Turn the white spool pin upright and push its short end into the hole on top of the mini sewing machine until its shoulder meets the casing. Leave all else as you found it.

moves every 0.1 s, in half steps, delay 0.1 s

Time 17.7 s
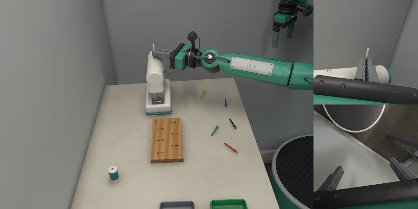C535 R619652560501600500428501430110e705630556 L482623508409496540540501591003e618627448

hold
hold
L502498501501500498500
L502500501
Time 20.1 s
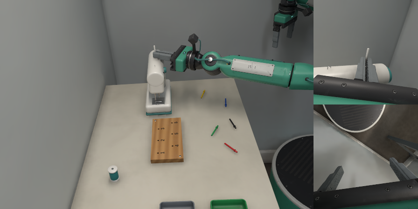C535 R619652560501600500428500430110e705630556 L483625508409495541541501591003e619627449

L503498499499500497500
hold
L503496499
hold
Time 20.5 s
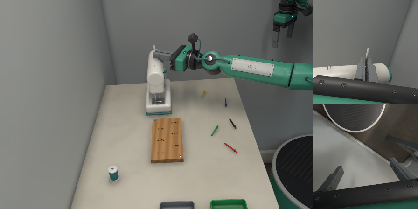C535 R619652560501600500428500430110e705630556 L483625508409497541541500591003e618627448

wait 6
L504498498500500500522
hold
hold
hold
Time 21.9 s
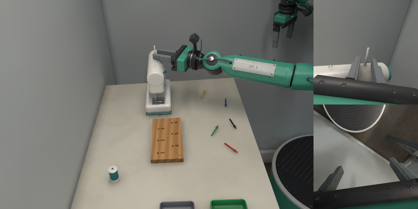C535 R619652560501600500428500430110e705630556 L484625507409497541541500591025e619627447

L554484477
L558476474
L557470476
L544470482
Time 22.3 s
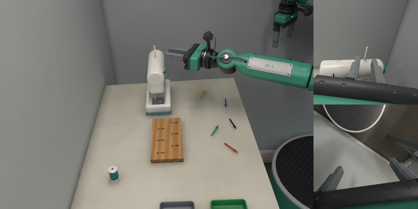C535 R619652560501600500428500430110e705630556 L496622502409497541541500591025e629625441

L531474488
L515484495
L505494499
hold
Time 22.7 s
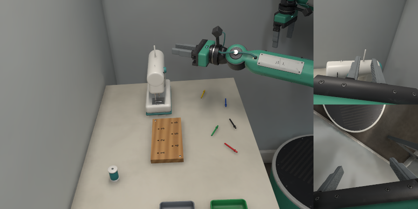C535 R619652560501600500428500430110e705630556 L501618500409497541541500591025e635623436

hold
hold
hold
hold
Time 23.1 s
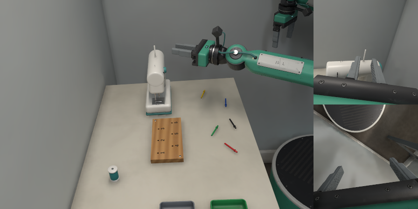C535 R619652560501600500428500430110e705630556 L501618500409497541541500591025e635623436

hold
hold
hold
hold
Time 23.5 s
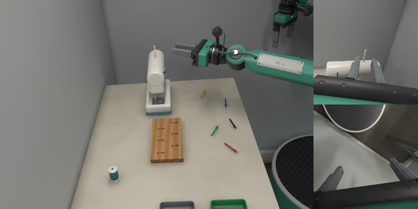C535 R619652560501600500428500430110e705630556 L501618500409497541541500591025e635623436

done
